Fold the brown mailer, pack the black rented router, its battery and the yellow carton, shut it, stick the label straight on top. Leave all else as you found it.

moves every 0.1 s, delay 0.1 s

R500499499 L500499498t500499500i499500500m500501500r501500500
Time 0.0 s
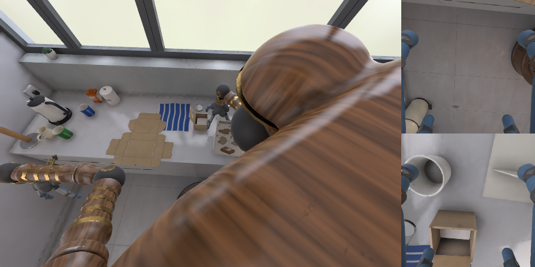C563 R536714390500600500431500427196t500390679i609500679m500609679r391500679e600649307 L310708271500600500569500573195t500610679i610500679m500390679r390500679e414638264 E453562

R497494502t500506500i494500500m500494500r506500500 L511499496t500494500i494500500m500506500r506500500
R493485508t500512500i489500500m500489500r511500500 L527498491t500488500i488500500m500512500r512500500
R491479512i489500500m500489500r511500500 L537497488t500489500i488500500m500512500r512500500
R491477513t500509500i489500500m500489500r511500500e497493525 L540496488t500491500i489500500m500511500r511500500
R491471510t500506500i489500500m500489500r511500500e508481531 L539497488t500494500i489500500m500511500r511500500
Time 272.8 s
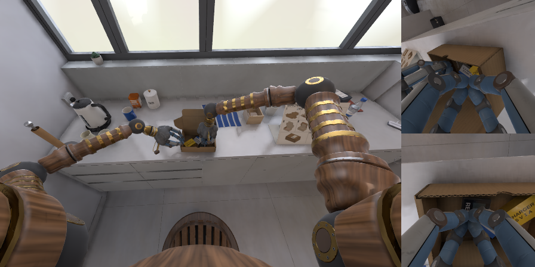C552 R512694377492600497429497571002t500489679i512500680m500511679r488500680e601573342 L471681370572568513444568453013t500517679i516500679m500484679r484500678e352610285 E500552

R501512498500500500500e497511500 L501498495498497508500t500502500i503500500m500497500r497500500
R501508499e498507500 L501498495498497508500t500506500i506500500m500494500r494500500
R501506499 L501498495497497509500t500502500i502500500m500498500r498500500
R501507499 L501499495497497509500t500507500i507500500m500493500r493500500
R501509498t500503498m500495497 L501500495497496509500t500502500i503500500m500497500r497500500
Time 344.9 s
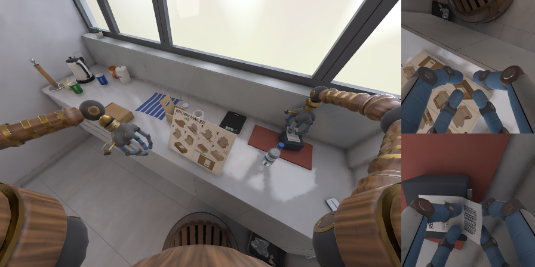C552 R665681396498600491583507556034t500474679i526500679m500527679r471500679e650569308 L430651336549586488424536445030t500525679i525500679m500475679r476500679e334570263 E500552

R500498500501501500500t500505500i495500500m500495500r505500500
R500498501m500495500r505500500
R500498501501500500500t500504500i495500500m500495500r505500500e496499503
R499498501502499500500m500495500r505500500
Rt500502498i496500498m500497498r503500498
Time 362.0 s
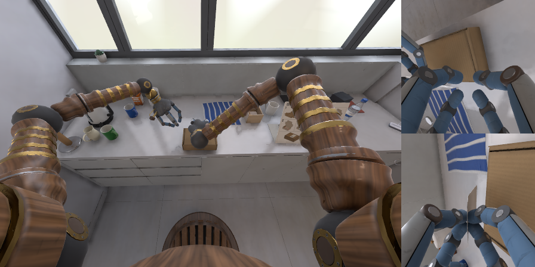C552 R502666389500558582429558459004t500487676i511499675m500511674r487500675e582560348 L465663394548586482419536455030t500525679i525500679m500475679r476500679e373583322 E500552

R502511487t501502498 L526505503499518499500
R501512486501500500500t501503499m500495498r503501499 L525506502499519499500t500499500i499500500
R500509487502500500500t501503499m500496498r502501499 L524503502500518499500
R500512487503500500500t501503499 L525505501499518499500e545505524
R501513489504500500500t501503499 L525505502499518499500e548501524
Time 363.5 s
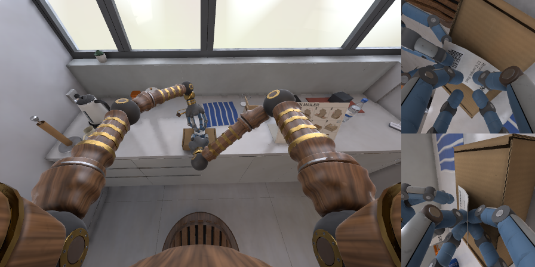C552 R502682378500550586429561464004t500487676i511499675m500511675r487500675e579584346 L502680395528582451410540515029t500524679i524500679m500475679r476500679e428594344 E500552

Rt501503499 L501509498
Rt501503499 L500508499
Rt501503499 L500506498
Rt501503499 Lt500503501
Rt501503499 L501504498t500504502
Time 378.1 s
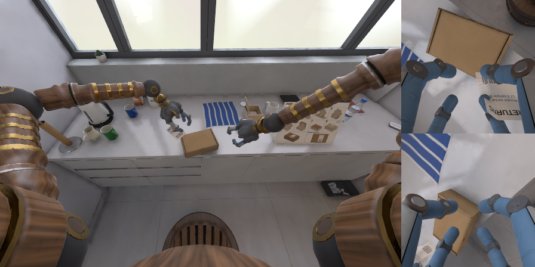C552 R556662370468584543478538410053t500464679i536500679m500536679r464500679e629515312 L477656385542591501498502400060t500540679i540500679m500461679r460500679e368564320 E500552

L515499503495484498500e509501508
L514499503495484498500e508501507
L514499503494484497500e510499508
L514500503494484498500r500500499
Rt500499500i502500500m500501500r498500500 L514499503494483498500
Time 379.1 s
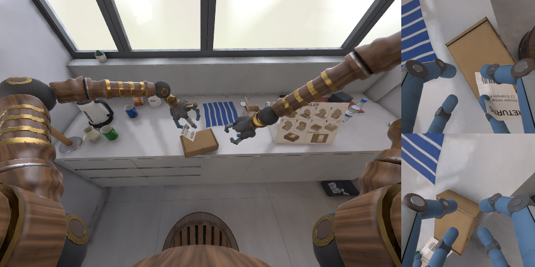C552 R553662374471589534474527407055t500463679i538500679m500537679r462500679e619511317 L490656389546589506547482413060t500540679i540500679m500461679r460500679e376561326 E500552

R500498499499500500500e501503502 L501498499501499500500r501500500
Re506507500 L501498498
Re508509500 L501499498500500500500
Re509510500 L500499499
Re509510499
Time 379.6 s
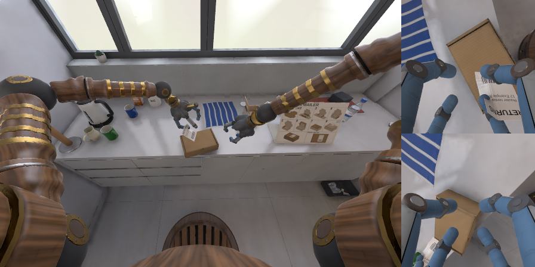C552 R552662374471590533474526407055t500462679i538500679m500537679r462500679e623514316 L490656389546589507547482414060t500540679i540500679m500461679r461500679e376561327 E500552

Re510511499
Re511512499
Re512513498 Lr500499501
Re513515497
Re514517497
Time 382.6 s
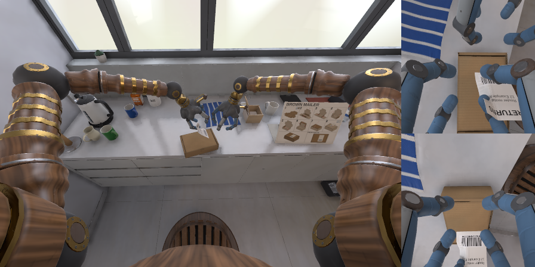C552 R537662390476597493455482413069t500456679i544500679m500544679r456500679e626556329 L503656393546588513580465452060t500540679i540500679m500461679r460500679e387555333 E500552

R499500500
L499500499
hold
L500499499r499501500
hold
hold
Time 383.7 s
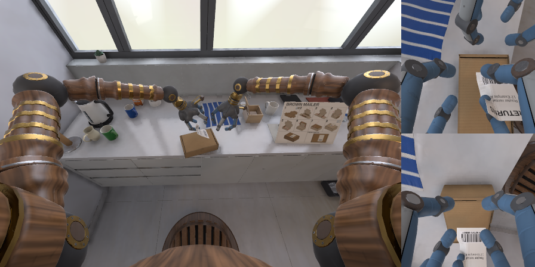C552 R534663390472596492455480413064t500458678i541500678m500542678r459500678e626559329 L501660393557581516575457450065t500542679i542500679m500458679r457500679e377569327 E500552

R490505498499500506500t500502501i498500501m500498501r502500501 L490518501505499484500t500505500i505500500m500495500r493499500
R491505497499500505500t500500502i502500503m500502503r498500503 L491517500504499486500t500503500i503500500
R491505496499500505500t500503501i498500502m500499502r502500502 L492514499504500488500t500504500i504500500m500496500r494499500
R491505497498500505500t500504501i496500501m500497501r504500501 L494513499504500489500t500503500i503500500m500497500r495500500
R490505497498500506500t500504500i495500500m500496500r505500500 L494513498503500490500t500503500i503500500m500497500r496500500
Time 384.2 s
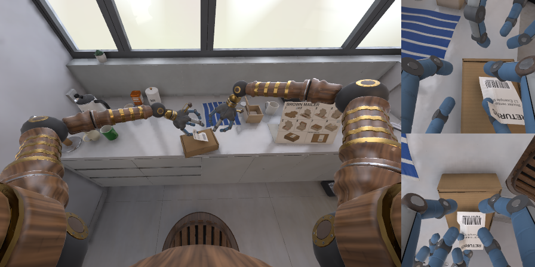C552 R528667389462592488458472414052t500465679i535500679m500536679r466500679e627568329 L497669395577560522561442446078t500549679i548500679m500452679r448500679e367599312 E500552

R490505497499500506500t500505500i494500500m500494500r506500500 L494512498503499490500i503500500m500497500r497500500e501546475
R490505497499500505500t500506500i495500500m500495500r505500500 L495510498502499492500e504539478
R490505497499500505500t500505500i495500500m500495500r505500500 L496508498502500494500t500502500i502500500m500498500e506535481
R490506497499500505500t500505500i495500500m500494500r505500500 L497507498502500494500t500501500r500501500e507530485
R491505498498500506500t500505500i494500500m500494500r506500500 L498506498501500495500r501501500e507524488
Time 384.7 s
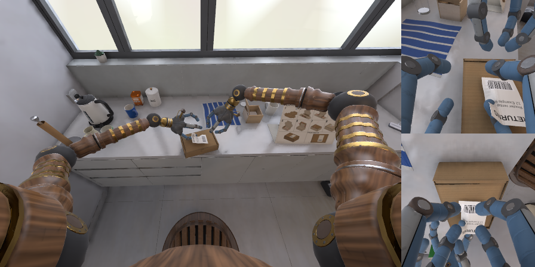C552 R523670388454588486461466414039t500472679i528500679m500530679r472500679e627576329 L494674394584548524553436444083t500551679i551500679m500449679r445500679e367620299 E500552

R490505497498500506500t500505500m500495500 L499503499501500497500r502501500
R490505497499501505500t500505500i494500500m500494500r506500500
R489507497499500506500t500505500m500494500e495518500 Lr502500500
R489508497498500507500t500506497i490500495m500490495r510500495e494520500 Lr502500500
R488510496498500506500t500514493i479500489m500480489r521500489
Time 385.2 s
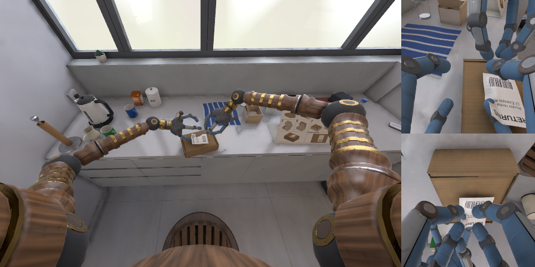C552 R516674387445582483465459416023t500479679i521500679m500522679r479500679e626586328 L494676394586544525550435443084t500552679i552500679m500448679r447501679e368624297 E500552

R488510497499500506500t500502499i496500498m500496498r504500498
R489510497499500506500t500505498i493500497m500493497r507500497 Lr501499500
R491510497499501505500i495500497m500494497r505500497
R493510497499501504500t500496503i507500504m500505504r493500504
R495509498t500495503
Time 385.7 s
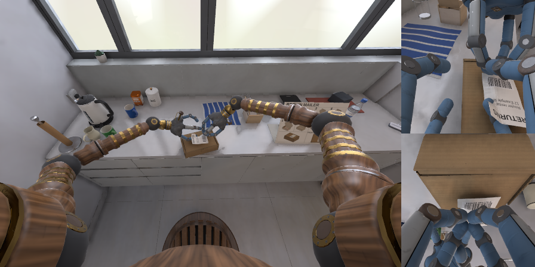C552 R510679386437575481469453417006t500486676i510500674m500512674r489499674e624596326 L494676394586544525550435443084t500552679i552500679m500448679r449500679e368623297 E500552

R497508498500500501500m500506504
R498507498
R500506499e495503503
R500505499
R501505499
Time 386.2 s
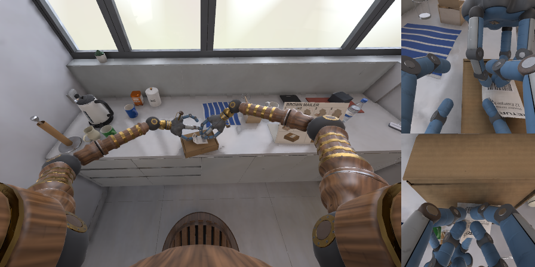C552 R509683386435574481470452417015t500484677i518500679m500518679r482499679e622598326 L494675394586544525550435443084t500552679i552500679m500448679r449499679e368623297 E500552

R501506499t500496502 Lr499501501
R501507499t500495503 Lr498501501
R500508499t500494504i503497501
R500507498t500492504
Rt500490505i505495502 Lr498501500
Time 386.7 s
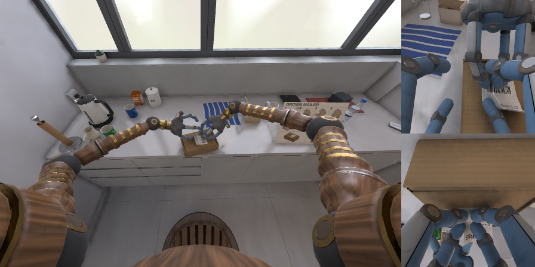C552 R509685386435574481470453417011t500487676i515504677m500518679r482499679e622600327 L494675395586544525550435443084t500552679i552500679m500448679r449500679e368623297 E500552

Rt500488506i506494503
Rt500487506i507493503 Lr499500500
Rt500486507
Rt500485507i508492504
Rt500484508 Lr500500499
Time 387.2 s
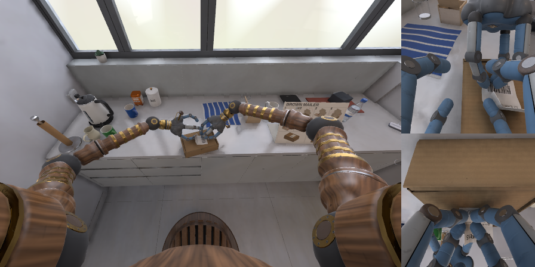C552 R509685386435574481470453417012t500487676i516503677m500518679r482499679e622600327 L494675395586544525550435443084t500552679i552500679m500448679r448500679e368623298 E500552

Rt500483508i509492504
Rt500482508i510492504
R500506498500498500500t500481508i510492505 L500499499500498500500
R500505498500496500500t500480508i511492505 L499500498500497500500
R500505499500495499500t500480508 L498500496500496500500r500500501
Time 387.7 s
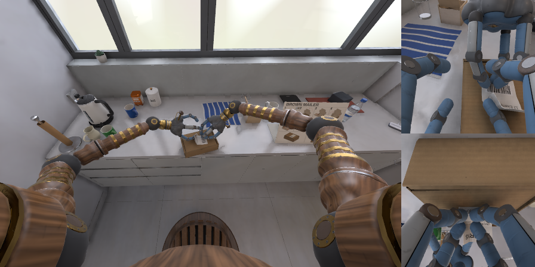C552 R509684386435574480472453417014t500485677i516500678m500518679r482499679e621600327 L494675395586544527551435444084t500552679i552500679m500448679r448500678e368623297 E500552

R500505499500495499500t500480508i512493505 L498499496500495501500
R500506500500495500500t500480508 L498499495500494501500
R500506500500494500500t500480508i512494505 L498499495500494500500
R500506500500495500500t500480508 L499499495499496500500r497501501
R500506499500496499500i512495505e490501505 L499500495499497500500r496502501
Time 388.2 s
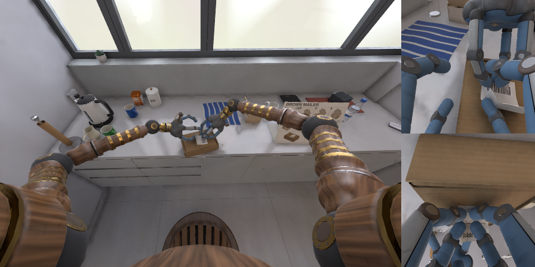C552 R509684386438573473481452414016t500483678i517499678m500518679r482499679e618600329 L492675393582545536557435450084t500552679i552500679m500448679r452498679e363617297 E500552

Rt500480508i513495505e492500504 Lr494503501
Lr493504501
R500507499501500500500 Lr492504501
Ri513496505
Lr491505501
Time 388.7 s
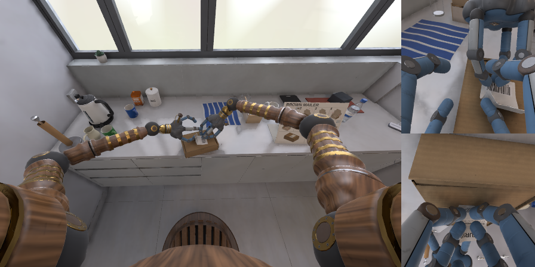C552 R509684386439574472482453414016t500482678i518499679m500518679r482499679e617600330 L492676393582545537558435450084t500552679i552500679m500448679r452498679e363616297 E500552

Rt500480508 Lr490505501
Ri514496505 Lr490506501
R500507499500500500500i514497505 L502500499499502500500r490506501
L502500500499504500500r490506501
R501504499500503500500t500481508i514497505 L502500501499505500500r490506501
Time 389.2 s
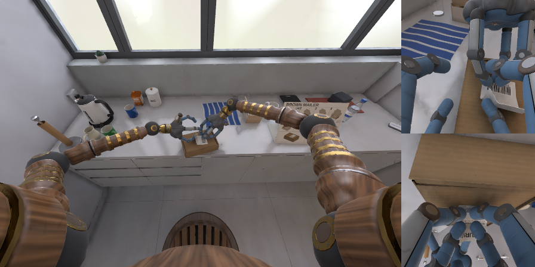C552 R509684386439574472482452414016t500482678i518499678m500518679r482499679e617600330 L492676393582545535557435450084t500552679i552500679m500448679r450499678e364618296 E500552

R501502499500505500500 L503500501500505500500
R502501499500506500500t500482508i513498505 L503500500500505500500
R502499499500507500500 L502499501499504500500
R503498499500506500500t500485506i509499504 Lr495502501
R503498500500505500500t500488504i506500502e505496498 L501499499500501499500r497501501
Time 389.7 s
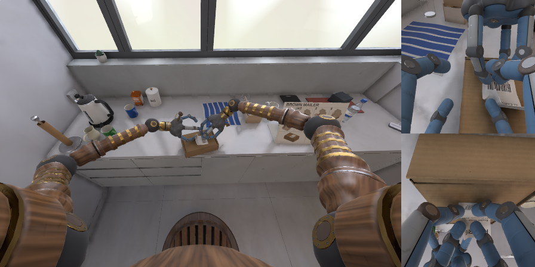C552 R509682386436574478474452416023t500476682i526498682m500518679r482499679e622599327 L493676394585545529553435445084t500552679i552500679m500448679r444503679e367622296 E500552

R504497500t500491503i502500501 Lr499500501
R505496500t500496501i499500500 Lr500500501
R506495501t500500499i493501497 L501499499r501499500
R506494501t500504498i491502496 Lr502499500
Rt500509497i492502497 Lr503499499
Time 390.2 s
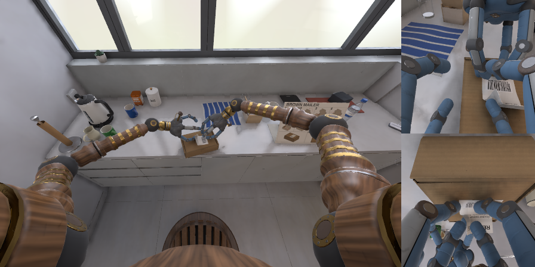C552 R512680386435574480471452417027t500472683i524499681m500518679r482499679e624597326 L493676393585544528552435445084t500552679i552500679m500448679r443502680e367623295 E500552

Rt500509496i495501498 Lr504499499
Rt500507497 Lr504499499
R500499499 Lr503499500
hold
hold
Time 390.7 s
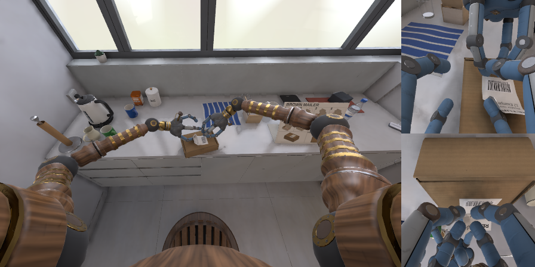C552 R512680386435574480471452417018t500481679i519500679m500518679r482499679e624597326 L493676394585544528552435445084t500552679i552500679m500448679r448501679e367623295 E500552

R500499498
L501499498
hold
L500499499
hold
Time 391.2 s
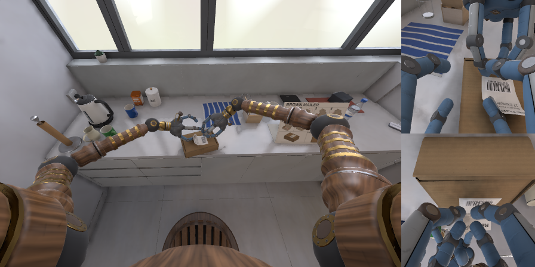C552 R512679386435574480471452417018t500481679i519500679m500518679r482499679e624597326 L493676393585544528552435445084t500552679i552500679m500448679r449500679e367623295 E500552

hold
hold
L501499498
L501499497
L500499496
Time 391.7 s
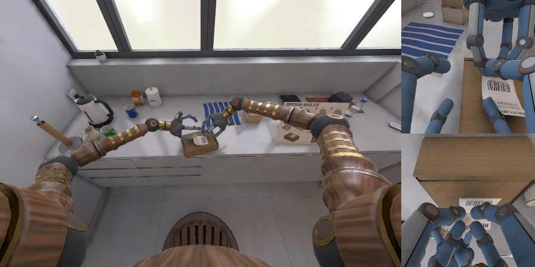C552 R512679386435574480471452417018t500481679i519500679m500518679r482499679e624597326 L493676393585544528552435445084t500552679i552500679m500448679r449500679e367623295 E500552

L500499496
hold
hold
Lr499500500
hold
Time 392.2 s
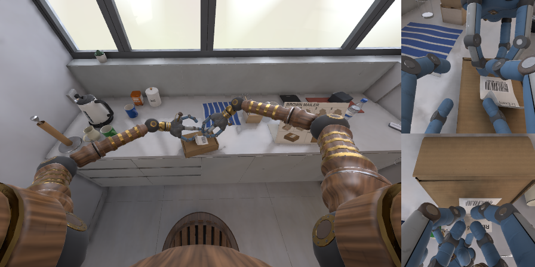C552 R512679386435574480471452417018t500481679i519500679m500518679r482499679e624597326 L493676392585544528552435445084t500552679i552500679m500448679r449500679e366623295 E500552

R501499499
R506500501
R510501502
R511503502
R510504502
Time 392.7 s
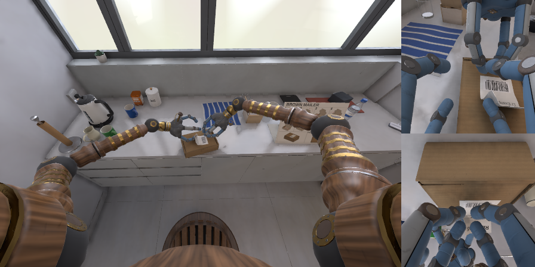C552 R515680387435574480471452417018t500481679i519500679m500518679r482499679e625598325 L493676392585544528552435445084t500552679i552500679m500448679r448500679e366623295 E500552

R506505501
R502505500e496501502
R500505499 L501500499
R501506499 L502500499
R501506499 L502500498
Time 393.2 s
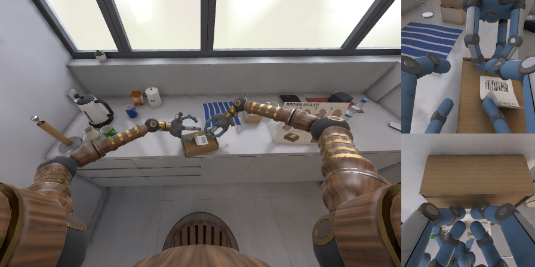C552 R517683388435574480471452417018t500481679i519500679m500518679r482499679e625599324 L493676392585544528552435445084t500552679i552500679m500448679r448500679e366623295 E500552

R501506499 L502499498
R501505498 L502499497
Rt500496502 L502500497r499500500
Rt500495503 L501500497
Rt500494503 L501499497r498501500e500496504
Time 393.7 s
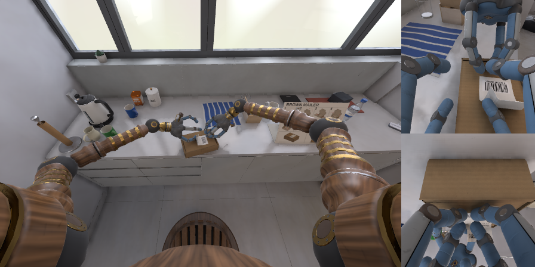C552 R517685389435573480471452417014t500485677i517502678m500518679r482499679e625600324 L494676392585544528552435445084t500552679i552500679m500448679r450499679e366623295 E500552

Rt500493504i502497502 Lr497502500e500496505
Rt500492504i503497502 L501499498r496503501
Rt500491504i503496502
Rt500491504 Lr495503501
Rt500490505i504496502 Lr496503501
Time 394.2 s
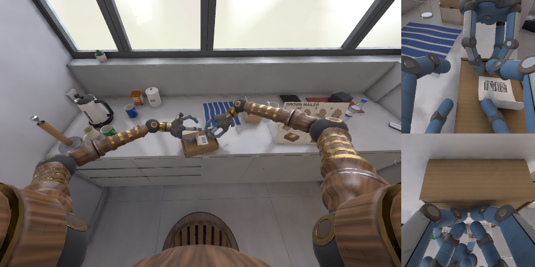C552 R517684388435573480471452417014t500485677i517501678m500518679r482499679e625600325 L494676391585544528552435445084t500552679i552500679m500448679r448500679e366621296 E500552

Rt500490505 Lr498501500
Rt500489505
Ri504496502 Lr500499500
Rt500488505i505496502 Lr501499500
L500499499500499500500
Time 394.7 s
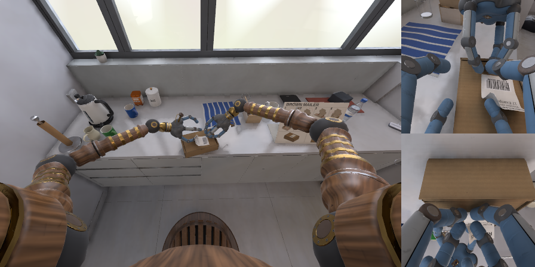C552 R517684389435573480471452417015t500484677i517500679m500518679r482499679e625600325 L494676392585544528552435445084t500552679i552500679m500448679r446501679e366621296 E500552

Rt500487506 L500499499500498500500r502499500
Ri506496502 L499499499500497501500r502499500
Rt500487506 L499499499500497500500r503499500
Rt500486506 L499499499500497500500
Ri506497502 L500500499500497500500r501500500
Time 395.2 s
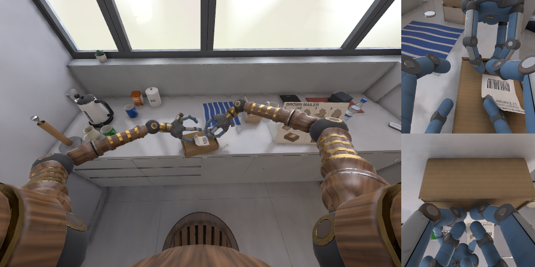C552 R517684389435573480471452417016t500483678i518499678m500518679r482499679e625600325 L494676392584544532555435448084t500552679i552500679m500448679r448500679e364619296 E500552

Rt500486506
hold
Rt500485506i506498503
hold
Rt500484507
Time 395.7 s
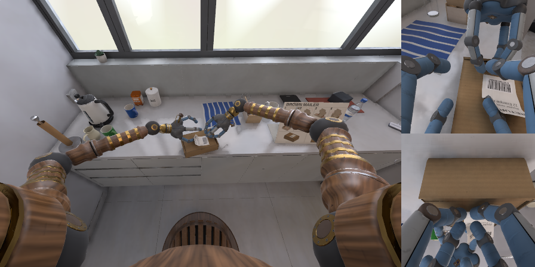C552 R517684389435573480471452417016t500483678i518499678m500518679r482499679e625600325 L494676392583544533555435448084t500552679i552500679m500448679r449500679e364618296 E500552

hold
Rt500484507
Ri507499503 L498499499
Rt500483507 L496500498
L496500498
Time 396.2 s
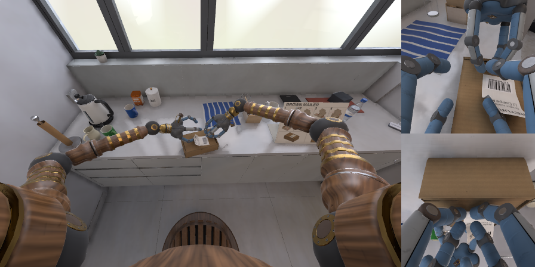C552 R517684389435573480471452417016t500482678i518499678m500518679r482499679e625600325 L493676391583544533556435448084t500552679i552500679m500448679r449500679e363618296 E500552

L496499498
Ri507500503 L496499498
L497500498
L499500499
hold
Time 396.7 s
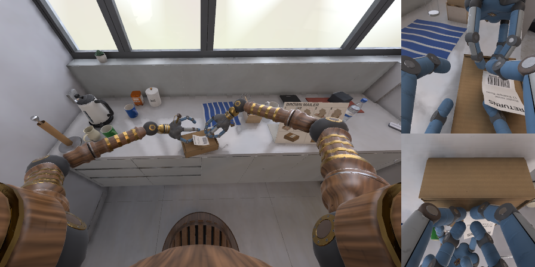C552 R517684389435573480471452417017t500482678i519499679m500518679r482499679e625599325 L491676391583544533555435448084t500552679i552500679m500448679r449500679e362619294 E500552

Ri506500503 L500499500
Rt500484506
Lt500498500i497500500m500502500r502500500
Ri506500503 L501500498i496500499m500503500r504500499
L501501497499501501500t500494499i491500498m500509498r510500498
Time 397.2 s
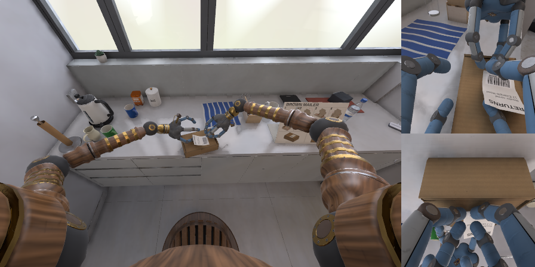C552 R517684389435573480471452417017t500482678i519500679m500518679r482499679e625599325 L491676391583544533555435448081t500550679i550500679m500449679r450500679e362619294 E500552

Ri506500503 L501501497t500496500i497500500m500504500r504500500
L501501497499500501500t500498500i497500500m500503500r503500500
L501502496498500501500t500495498i492500498m500507498r507500498
Ri506500503 L501502496t500497501i497500501m500503501r504500501
L501502497499501500500t500497501i497500501m500503501r503500501
